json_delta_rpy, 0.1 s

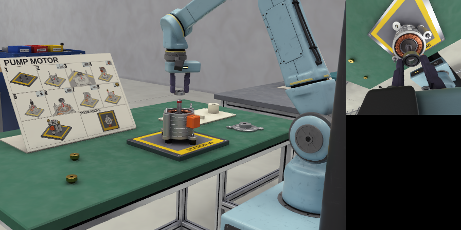R 532 -1 180, 1 0 -100, -47 -88 0, 33. Camera -304 899 382, 66 -71 -23, -73 -69 2

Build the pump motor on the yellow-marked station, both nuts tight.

{"arm": {"position": {"x": -0.8, "y": 0.9, "z": -1.0}, "grip": 0.01}}
